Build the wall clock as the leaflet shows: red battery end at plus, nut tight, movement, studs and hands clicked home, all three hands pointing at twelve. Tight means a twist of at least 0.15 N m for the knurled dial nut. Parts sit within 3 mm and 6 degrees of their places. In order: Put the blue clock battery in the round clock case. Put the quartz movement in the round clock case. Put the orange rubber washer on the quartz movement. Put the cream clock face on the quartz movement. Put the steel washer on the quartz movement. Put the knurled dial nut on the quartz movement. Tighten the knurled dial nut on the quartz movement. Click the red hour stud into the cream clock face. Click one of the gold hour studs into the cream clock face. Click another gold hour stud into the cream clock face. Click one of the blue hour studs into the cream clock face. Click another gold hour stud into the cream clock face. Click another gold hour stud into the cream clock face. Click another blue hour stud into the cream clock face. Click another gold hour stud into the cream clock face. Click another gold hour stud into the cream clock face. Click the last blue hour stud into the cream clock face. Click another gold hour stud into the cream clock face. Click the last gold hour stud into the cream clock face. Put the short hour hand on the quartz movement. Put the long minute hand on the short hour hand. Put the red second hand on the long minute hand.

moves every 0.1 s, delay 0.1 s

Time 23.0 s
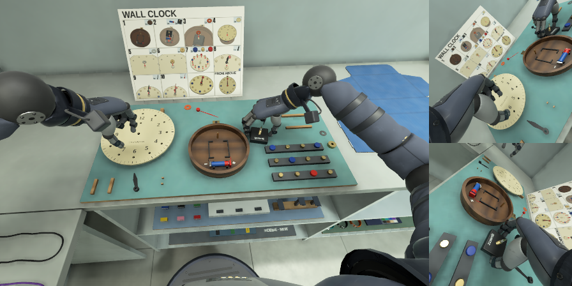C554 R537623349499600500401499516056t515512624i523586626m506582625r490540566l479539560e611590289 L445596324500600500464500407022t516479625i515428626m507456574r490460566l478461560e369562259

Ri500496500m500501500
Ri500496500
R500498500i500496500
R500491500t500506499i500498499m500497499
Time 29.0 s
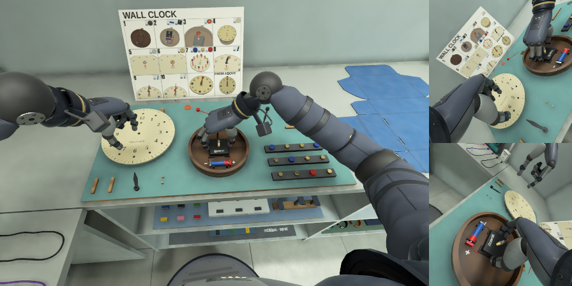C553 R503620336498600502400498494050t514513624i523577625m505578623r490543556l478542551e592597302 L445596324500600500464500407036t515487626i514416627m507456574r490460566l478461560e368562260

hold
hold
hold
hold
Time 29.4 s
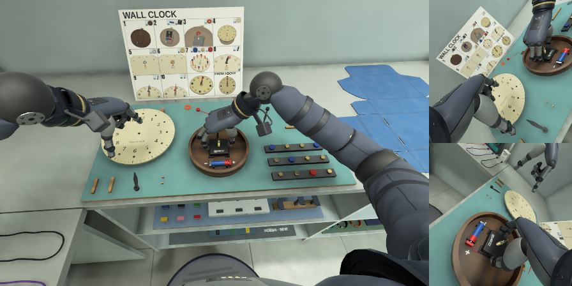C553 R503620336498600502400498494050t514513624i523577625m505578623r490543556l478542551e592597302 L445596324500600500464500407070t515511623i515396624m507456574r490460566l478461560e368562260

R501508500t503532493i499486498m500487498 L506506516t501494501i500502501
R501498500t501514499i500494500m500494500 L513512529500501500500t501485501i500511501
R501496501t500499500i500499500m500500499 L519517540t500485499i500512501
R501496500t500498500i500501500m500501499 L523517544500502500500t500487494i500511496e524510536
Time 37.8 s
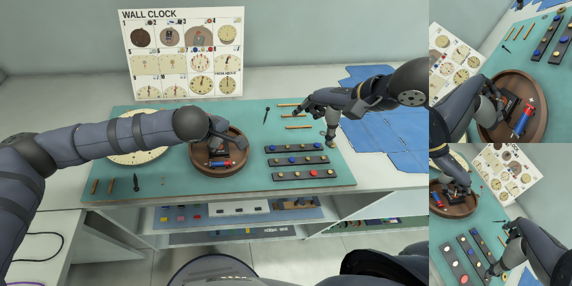C553 R562596332500600500452500588071t515488623i516604624m506543575r490540566l479539560e636554259 L503620334500600501458501409000t518464605i520446606m507455563r490457556l478458551e412580298

Rt500516500i499488501 L500503499t500499500i500501500
R495501502t500514498i499489500 Lt500501500i500499500
R484504505500501500500t500511493i500493498 Lt500503500i500497500
R473507508500503501500t501512485i500491488 L497496501t500505502i500496500
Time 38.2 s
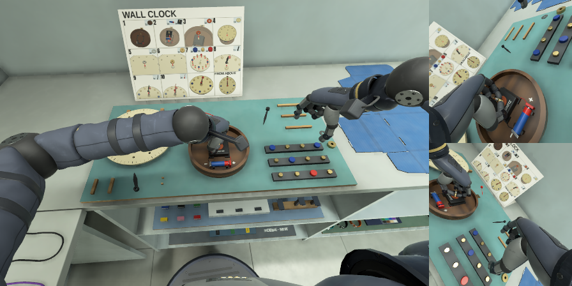C553 R562596332500600500452500588050t515503623i515592626m506544574r490540566l479539560e636556261 L503621334500600501458501409000t518465605i519445607m507455563r490457556l478458551e412580298

R464508509499503501500t501510486i501488483 L491482501499498499500t500504500i500496500
R458509510499503500500t501511490i501490485 L478477501499495499500t500502500i499495500m500501502r500501502l500501501e482486497
R453510511500504500500t501511496i502491493 L458485503499492498500i499496501m500501506r500502504l501502503e467490486
R451511512500504501500t501511498i501490498 L444495504499489498500t500500501m500502507r500503505l501502506e456494476
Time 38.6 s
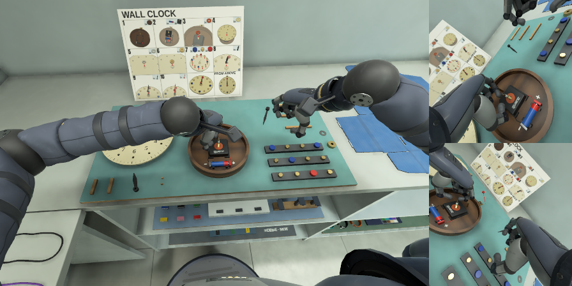C554 R545600336498600499456500590026t516519607i516577608m506544574r490540566l479539560e625578277 L496614334501600500462500408007t518469605i519439606m507456564r490458557l478459552e408577297

R451511512500504501500t501509500i502488500 L437501504499487498500m500501507r500501506l500500504
R452511511500504500500t500500499i501497499m500500499r500500499l500501499 L437503504499487498500m500500505l500500502
R453511511500504501500t499494500i500498500m501500500r499500500 L437503504499487497500m500499504r500500504l500500502
R453511512500504501500t500499500i500497500m500500501r499500500 L437503504500487497500r500500502
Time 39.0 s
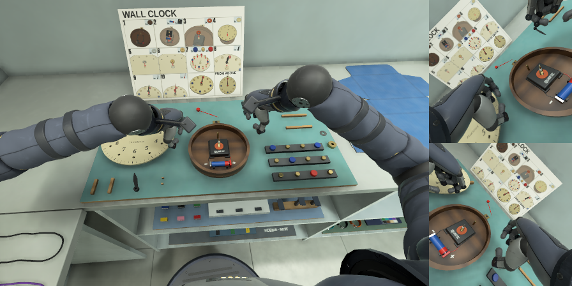C554 R524605342497600499462500592013t517527606i518567607m506544574r490540566l478539559e606590294 L470614336505600499480500402007t518469606i518437607m507457572r490459563l478460557e390576284

R453511512500504501500m500500501r500500501l500500501 L437503503500488498500i500499500r500500502e465490459
R453511512500504501500t501504500r501500500 L436504503500488498500l500500501e470488459
R453512511500504501500t500504500 L436503504500487498500e474489459
R454511511501504501500t500505498i501495498m500500499r500500499l501500499 L438503504500487498500e479489462
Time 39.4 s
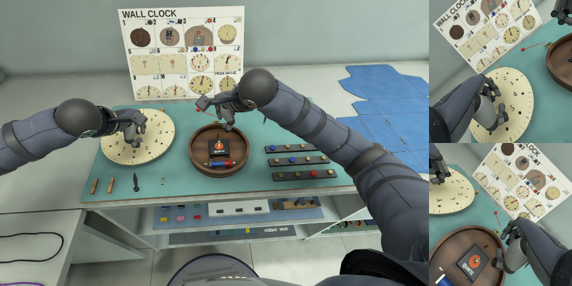C554 R503610347496600498467501595011t517527606i518564608m506543575r490540566l478539560e586596304 L442616338509600500499500400008t518469606i518436607m507457574r490459566l478460559e374572266

R455511511501503501500t500501500i499500500m500500499r499500500l501500500 L442503503500488498500l501501501e483488466
R457510511500503501500t500502499i500497499l500500499 L447503503500489498500
R461509510500503501500t500500501i499502501m500500501l500499500 L454503503500490498500
R465509509500503501500 L463505502500492498500
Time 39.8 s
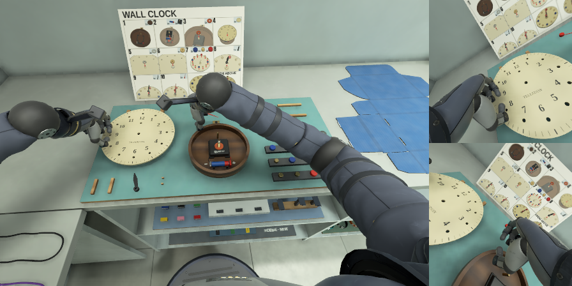C554 R486614351495600498472500596007t517530606i518562607m506543574r490540566l479539560e568598310 L421617339512599502515500401008t518469606i518436607m507456574r490459566l479461560e367568251

R470509508500503502500r501500500 L474508502501495499500
R477509506i500501500 L485509501500497500500
R485511504501501501500e488500500 L493507500500498500500
R492510502501501500500l500501500e494500500 L498502500
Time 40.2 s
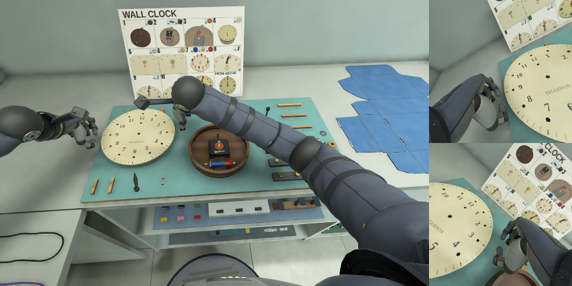C554 R472618355493600498475500597008t517531606i518563608m506543575r490540566l479538560e556598310 L408621340514599503523500403008t518469606i518436607m507456574r490459566l479461560e365566245

R496506501
R498503500
hold
hold
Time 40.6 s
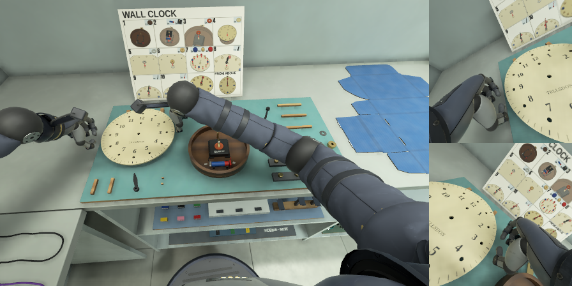C554 R470621355494600499476500597008t517531606i518563608m506543575r491540566l478539559e553598310 L408621340514599503524500403008t518469606i518436607m507456574r490459566l479461560e365566245

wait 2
R501506500 L500506500
R501512500 L500513501
R500514500 L500515500
R499511500 L501512500
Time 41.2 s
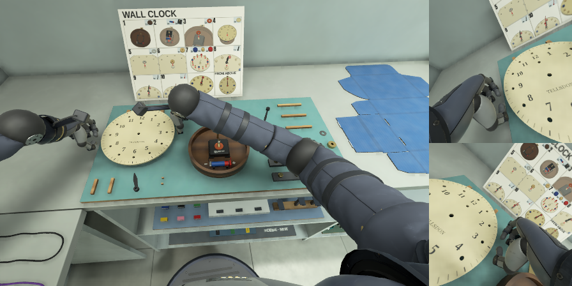C554 R470624355494600499476500597008t517531606i518563608m506543575r491540566l478539560e554599310 L408623340514599503524500403008t518469606i518436607m507456574r490459566l479461560e365567245

R497507499 L503507500
R495503498 L506503501
R493501498 L507500502
R493499499 L507498502
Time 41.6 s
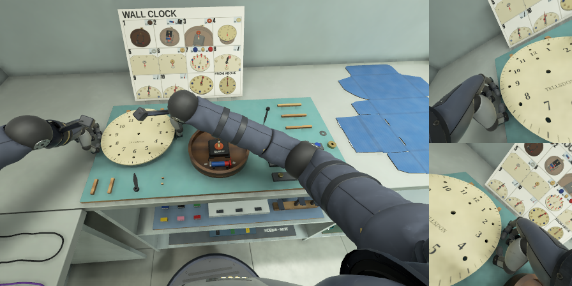C554 R469627355494600499476500597008t517531606i518563608m506543575r491540566l478539560e553601309 L409627340514599503524500403008t518469606i518436607m507456574r490459566l479461560e365569246

R496491499 L505491501i499500500
R497482498 L504482500
R498471498500500501500t502500500 L505471500
R502464497 L509465499t501501500i500501500
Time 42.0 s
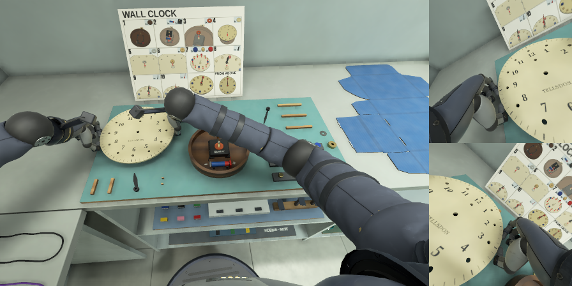C554 R468624355494600499477500597008t516531606i518564608m506543575r491540566l478539560e552600309 L410624340513599503524500403008t517469606i518436608m507456574r490459566l479461560e366568247

R516467494e512488508 L523468496t502501500e501492509
R531475491t503500500e530487508 L537475493e504496517
R542486489e543489505 L548486491i500501500
R547495488e547496497 L553494490
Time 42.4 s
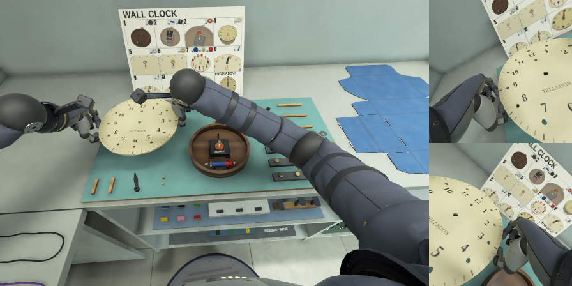C554 R476611353493600499477499597008t516530606i518564608m506543575r491540566l478539560e558595313 L418611339514599504524500403009t516470606i518436608m507457574r490459566l479461560e366565250

R548498488t503500500 L554498489
R546498487 L553499489t503500500
R546499487t504500500 L553500488
R547500487 L553499488
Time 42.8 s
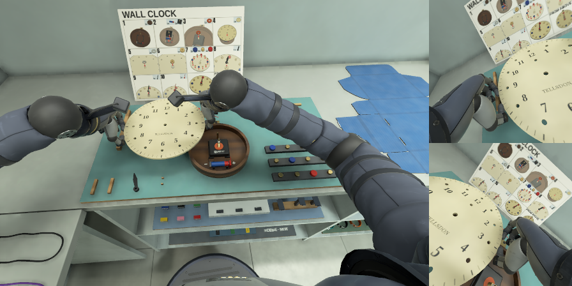C554 R496610349493600499477499597008t516530606i518564608m506543575r491540566l478539560e578595309 L438610334513599504525500403009t517470606i518436608m507457574r490459566l479461560e371570262

R547499487i500499499 L553499489e529510539
R546499487 L552499489t503500501e533508540
R541499488t504500500 L548498490
R536500490i500499500 L543499491
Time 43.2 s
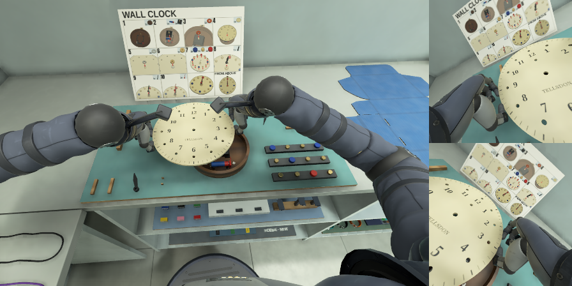C554 R517610344493600499477499597008t517530606i518564608m506543575r491540566l478539560e598593299 L459610330513599504524500403009t517470606i518436608m507457574r490459566l479461560e382575277

R528501492 L534501493
R519502493 L526503494
R510502495t504500500 L516502497
L509500499
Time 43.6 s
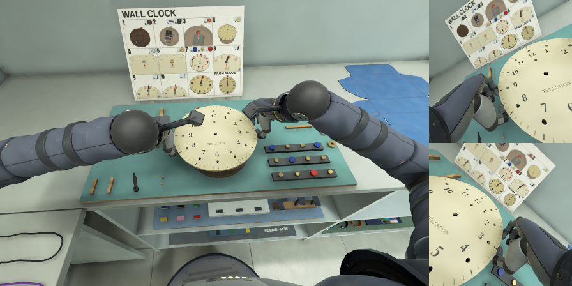C554 R530610341493600499477500597008t517530606i518564608m506543575r491540566l478539560e611590290 L472610327513599503524500403009t517470607i518436608m507457574r490459566l479461560e393578287

R498500498 Lt503499499
Lt504499499
Li500502499
Rt504500500
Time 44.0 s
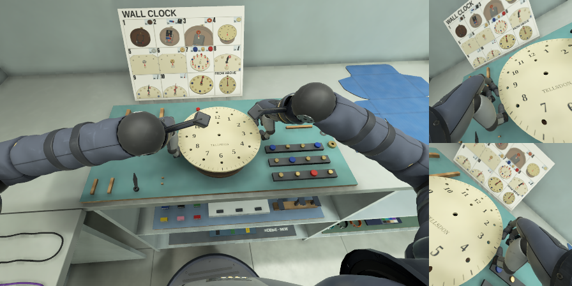C554 R532611340493600499477500597008t517530606i518564608m506543575r491540566l478539560e613589288 L474611326513599503524500403008t517470606i518436608m507457574r490459566l479461560e395579288

hold
hold
R496501498 L503501499
R496503498 L503504499t504499500i500501499
R496507498500499500500t505500500 L504507499
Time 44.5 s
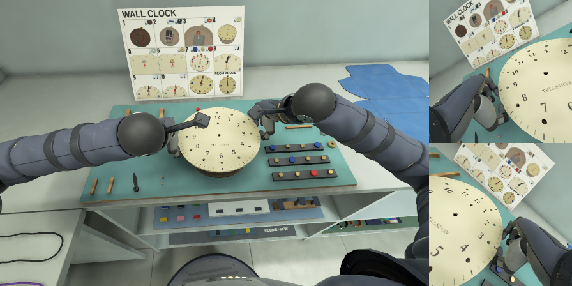C554 R532611340493600499477500597008t517530606i518564608m506543575r491540566l478539560e613589288 L474611326513599503524500403008t517470606i518436608m507457574r490459566l479461560e395579288

R497510498 L504510499
R497512498 L504512500
R496512498 L503512500
R496511498 L503510500
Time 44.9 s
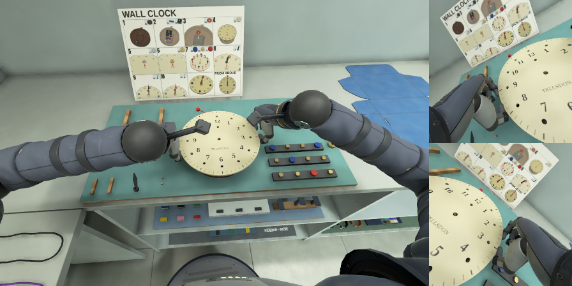C554 R533616340493600498476500597008t517530606i518564608m506543575r491540566l478539560e613590286 L474616326513599503524500403008t517470606i518436608m507456574r490459566l479461560e395581286

R496508498 L503508500t504500501
R496507498 L503507500e502500501
R496507498 L503507500
R496506498 L504505500t504499500
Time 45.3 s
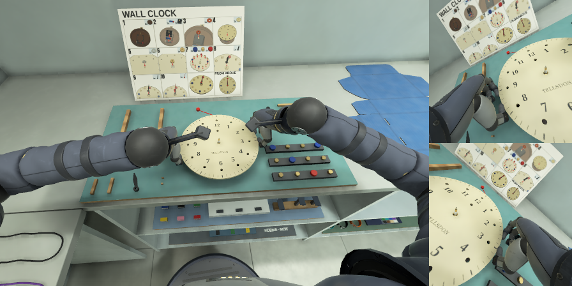C554 R532620340493600498476500597008t518530606i518563608m506543575r491540566l478539560e613592285 L474620326513599503524500403009t517470607i518436608m507456574r490459566l479461560e394583285

R496505498 L504504500
R496503498 L503503500
R496502498 L503502500i500502500
Ri500500499
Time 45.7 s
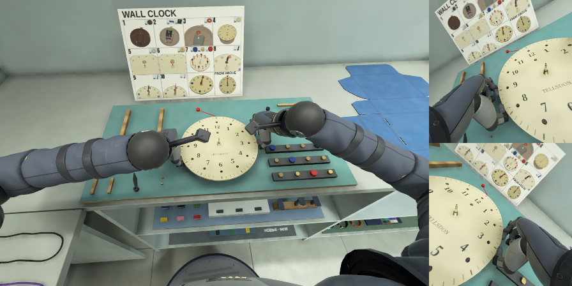C554 R532622340493600499476500597008t517530606i518563608m506543575r491540566l478539560e614593284 L474622326514599503524500403008t517470607i518436608m507456574r490459566l479461560e394583285

hold
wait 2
R503500500t504491501i499509499 L498499498t504501500i500499499
R509498502500499500500t504489502i499511500 L492497497500501500500
R517491503500495499500t503488502 L487486498500505501500i500498500
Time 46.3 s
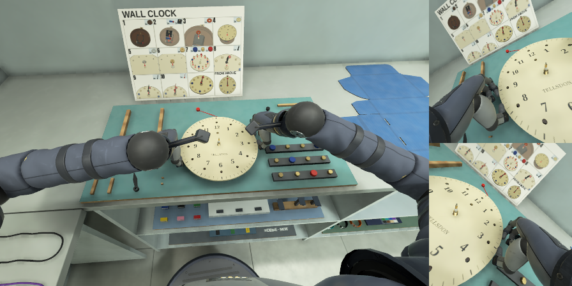C554 R533622340493600499476500597009t518530606i518564607m506543575r491540566l478539560e614592283 L474622326514599503524500403008t518470607i518437608m507457574r490459566l479461560e394583284

R524485504500489499500t498496500i500502501 L484474499499510503500t499501500
R537489507500481499500t496501498 L474467499499517505500t497501500
R550497510500475498500t496503498 L465466499500523505500t497501500
R556500511501473499500 L461466498500525505500t498500500e460464462
